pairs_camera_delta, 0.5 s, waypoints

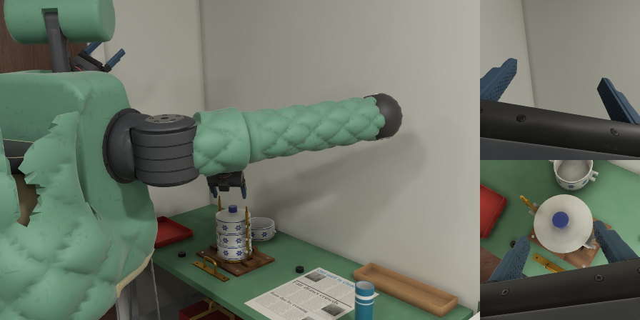R -34 113 1730, 13 62 77, 98 1 -18, 86. L -439 -382 1767, 63 -73 29, 74 44 -50, 110. Camera 819, -3 -96 -27

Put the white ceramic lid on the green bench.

R: position x=+6 y=+32 z=+35 rotation rx=-0.2 ry=+0.0 rz=-0.1 grip=-38 | L: position x=+0 y=+0 z=+1 rotation rx=+0.0 ry=+0.1 rz=+0.0
